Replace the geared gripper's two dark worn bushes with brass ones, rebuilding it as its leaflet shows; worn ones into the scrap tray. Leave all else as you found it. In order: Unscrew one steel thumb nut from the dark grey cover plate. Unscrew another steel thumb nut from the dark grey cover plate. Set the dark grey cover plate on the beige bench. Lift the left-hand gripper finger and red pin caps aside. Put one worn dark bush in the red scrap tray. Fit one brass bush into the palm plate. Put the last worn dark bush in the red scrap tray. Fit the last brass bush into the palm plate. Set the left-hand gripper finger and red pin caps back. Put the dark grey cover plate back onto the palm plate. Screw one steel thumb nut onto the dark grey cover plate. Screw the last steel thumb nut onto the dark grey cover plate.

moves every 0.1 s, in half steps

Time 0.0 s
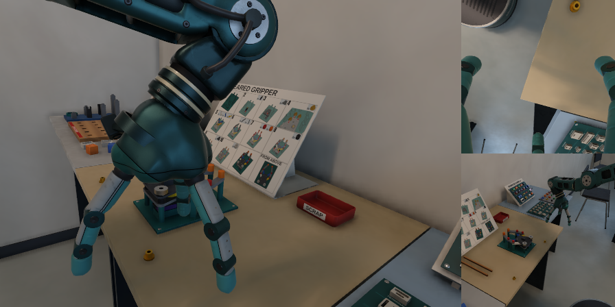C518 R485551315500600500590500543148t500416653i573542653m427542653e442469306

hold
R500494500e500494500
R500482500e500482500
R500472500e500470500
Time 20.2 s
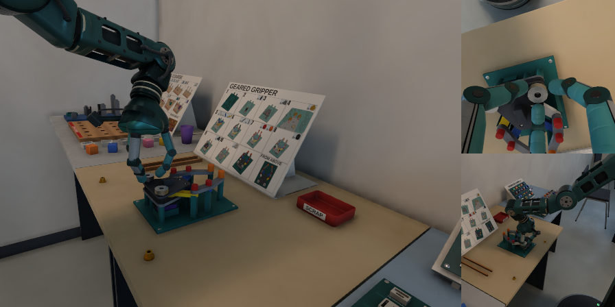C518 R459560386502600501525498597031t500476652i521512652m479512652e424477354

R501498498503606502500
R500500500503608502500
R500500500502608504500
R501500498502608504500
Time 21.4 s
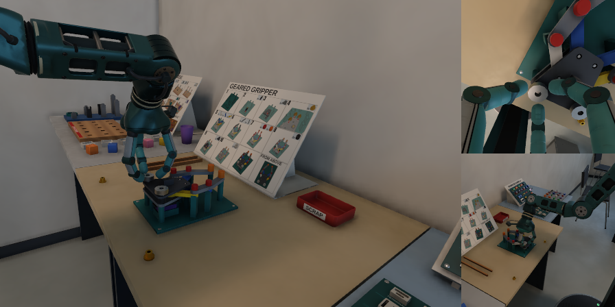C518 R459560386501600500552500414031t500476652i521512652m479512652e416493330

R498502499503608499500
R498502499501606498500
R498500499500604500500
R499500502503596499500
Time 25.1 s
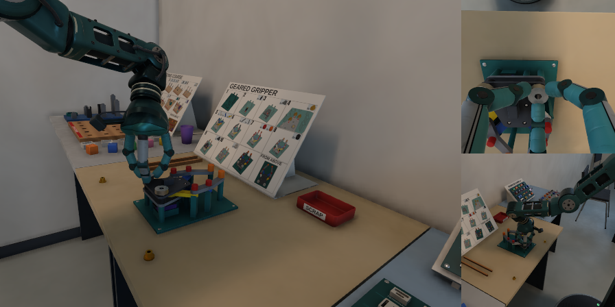C518 R459561386501600501478500597021t500481651i516509651m484509652e420481352

R498500499499390497500
R498500499499390497500
R498500499499390497500
R498500499501392498500
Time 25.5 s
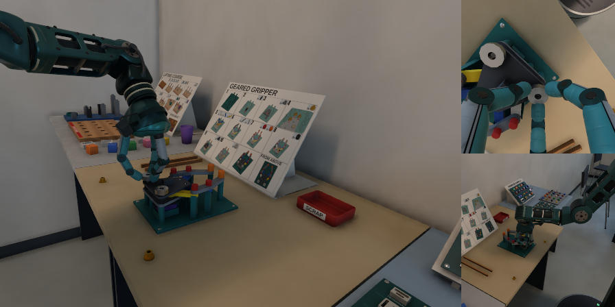C518 R459561386501600500415501552021t500481651i516509651m484509652e410491342

R498500499501392498500
R498500499501390498500
R498498499501390498500
R499498497501394498500
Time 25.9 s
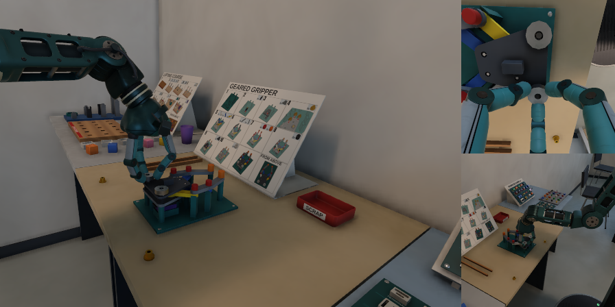C518 R459561386501600499403501476021t500481651i516509651m484509652e404496330

R499498497503400499500
R501498498504422498500
R500498500504460498500
R500498500503488499500
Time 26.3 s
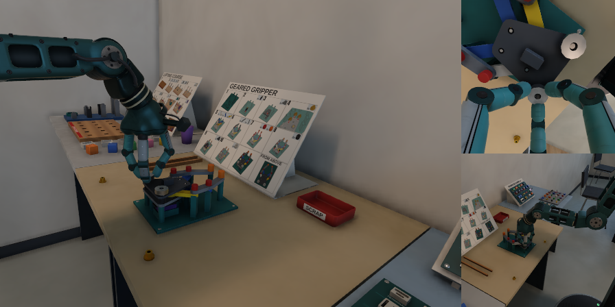C518 R459561386502600500423501437021t500481651i516509651m484509652e402498324

hold
hold
Rt500508497i491494496m510494495
R500496500503502499500t500501500i499499500m501499500
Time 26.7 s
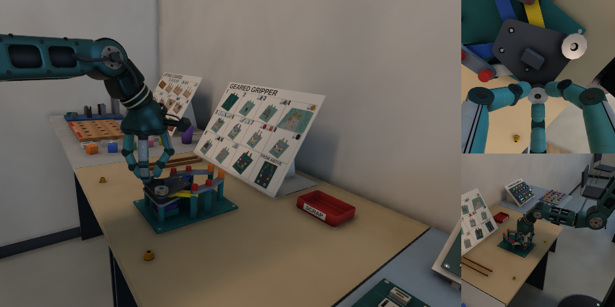C518 R459561386502600500423502436022t500480652i516510652m484509652e402498324

R500494500502504501500t500499500i501500500m499500500
R500494500500510500500t500499500i501501500m499501500
R500496500500540500500t500499499i501501499m499501499
R498498499502576501500t500499499
